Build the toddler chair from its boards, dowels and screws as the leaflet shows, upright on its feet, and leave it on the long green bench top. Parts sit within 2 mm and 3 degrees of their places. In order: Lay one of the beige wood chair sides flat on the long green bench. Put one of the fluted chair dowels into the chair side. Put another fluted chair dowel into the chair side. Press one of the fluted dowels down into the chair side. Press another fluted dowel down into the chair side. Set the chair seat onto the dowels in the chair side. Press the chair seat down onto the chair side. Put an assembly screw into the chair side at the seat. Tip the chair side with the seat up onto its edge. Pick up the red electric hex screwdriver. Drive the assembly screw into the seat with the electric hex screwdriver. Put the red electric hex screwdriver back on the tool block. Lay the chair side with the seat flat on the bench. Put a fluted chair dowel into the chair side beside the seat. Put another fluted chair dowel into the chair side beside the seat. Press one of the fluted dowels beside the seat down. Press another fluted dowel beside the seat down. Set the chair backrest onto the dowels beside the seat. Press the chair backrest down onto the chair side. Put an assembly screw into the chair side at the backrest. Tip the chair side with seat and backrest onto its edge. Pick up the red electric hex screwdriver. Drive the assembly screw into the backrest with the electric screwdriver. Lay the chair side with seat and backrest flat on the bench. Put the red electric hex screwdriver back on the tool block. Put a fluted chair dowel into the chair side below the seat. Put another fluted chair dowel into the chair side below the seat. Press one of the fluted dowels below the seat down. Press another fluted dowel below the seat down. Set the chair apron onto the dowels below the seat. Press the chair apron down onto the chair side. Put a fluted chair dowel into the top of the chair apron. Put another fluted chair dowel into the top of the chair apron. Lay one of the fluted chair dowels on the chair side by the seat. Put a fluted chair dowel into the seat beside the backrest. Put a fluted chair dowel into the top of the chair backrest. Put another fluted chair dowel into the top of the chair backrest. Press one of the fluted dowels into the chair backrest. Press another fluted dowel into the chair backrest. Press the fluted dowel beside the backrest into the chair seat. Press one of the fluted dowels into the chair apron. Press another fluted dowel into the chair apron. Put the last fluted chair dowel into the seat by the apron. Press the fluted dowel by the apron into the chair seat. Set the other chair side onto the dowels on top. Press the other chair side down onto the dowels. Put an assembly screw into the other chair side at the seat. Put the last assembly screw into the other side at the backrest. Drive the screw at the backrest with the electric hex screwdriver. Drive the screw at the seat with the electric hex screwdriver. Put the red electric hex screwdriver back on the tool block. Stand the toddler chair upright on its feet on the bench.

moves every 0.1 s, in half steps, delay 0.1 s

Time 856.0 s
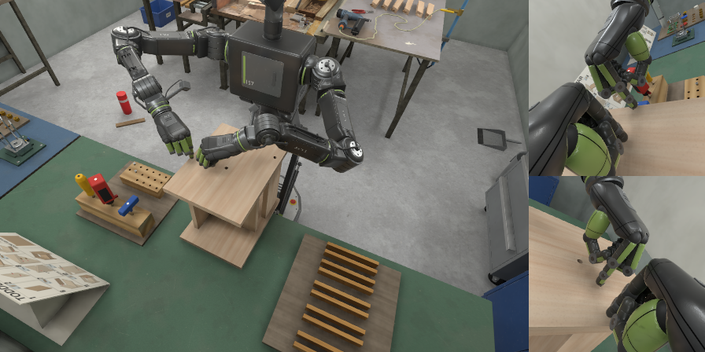C551 R454665403527594477553466422000t521544580i517547624m506544574r490540566l477538560e391630495 L469666397465594505593534511000t521456580i517454624m506456574r490460567l478461559e573665405

R542506577i500499500e491480537 L538506578
R534516565i500498500 L530516564501502498500
R519532538i500499500 L518534535
R506542511502498501500i500501500 L508544512i500499500
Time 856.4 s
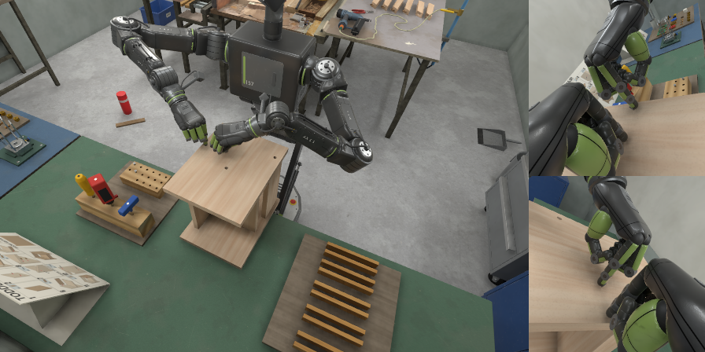C551 R462667417526594477553466422000t521544580i517547624m506544574r490540566l477538560e389626504 L476668411466594504594534511000t521456580i517452624m506456574r490460567l478461559e581667407

R502546501 L504548506i500499500
R500548496i500501500 L501548507
R499550493i500502501 L501552509
R498502495500500500500i500502501 L498502495500500500500
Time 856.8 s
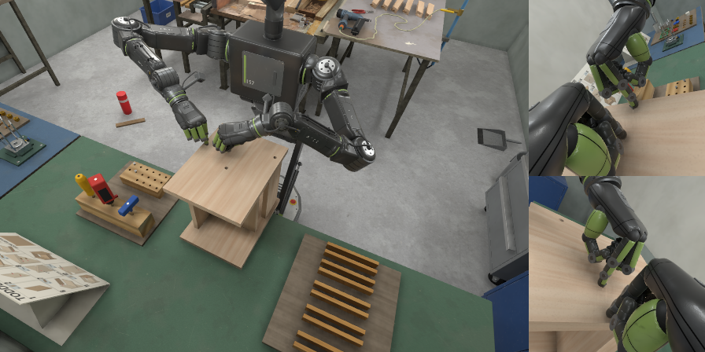C551 R462668417527593475553464423000t521544580i517546624m506544574r490540566l477538560e388627505 L477668412463593503592537511000t521456580i517449625m506456574r490460567l478461559e584668409

Li501503499
Li501504499
Li499500500
Li499500500
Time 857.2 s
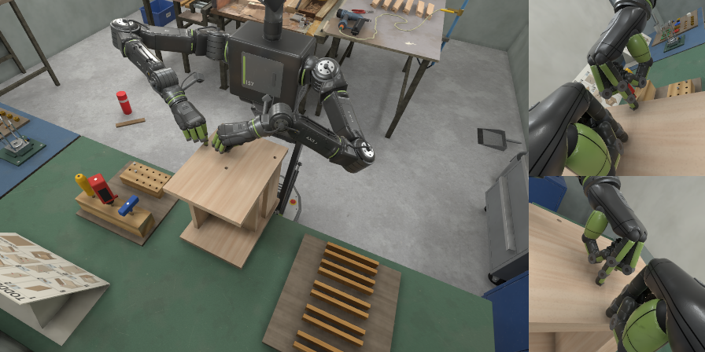C551 R462668417528593475553463423000t521544580i518547624m506544574r490540566l477538560e388628505 L476668411462592503592537511000t521456580i518454624m506456574r490460567l478461559e584669409

R506500500i499501500 L502504501501500498500
R528490490502500501500 Li500501500
R554478479e525466450 L505502498i500500499
R574478467502500501500e539458429 L531490487501500498500i500499500
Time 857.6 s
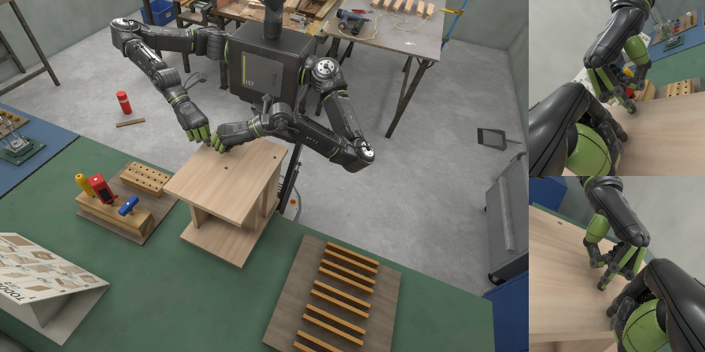C551 R464667416527593475553464423000t521544580i517548624m506544574r490540566l477538560e389627503 L476668411463593503592537511000t521456580i517454624m506456574r490460567l478461559e584668409

R583490460504498501500i500499500e548466418 L561478471501500498500
R593498457 L580478461501502498500m499499502
R594504458503498503500i500499500 L590482454501504498500i500498501m499499502
R593506457 L595488452499504497500m499497503
